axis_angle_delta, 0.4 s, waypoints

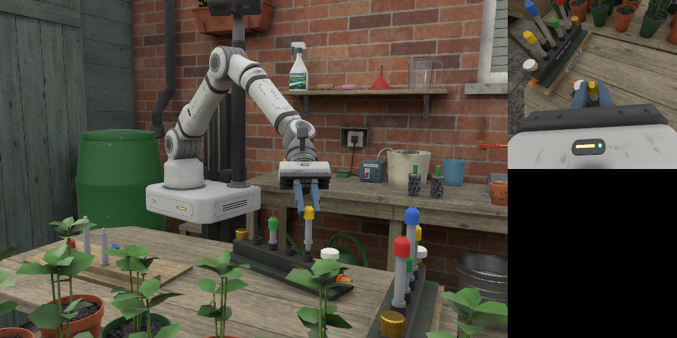R 335 717 161, 59 52 -62, 66 -75 0, 20. Camera 1053 1165 373, -76 -63 -15, -64 77 1

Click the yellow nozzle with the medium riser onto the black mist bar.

position: 0.0 0.0 -2.2; rotation: -0.95 0.30 0.00 0.8; gripper: 0.0
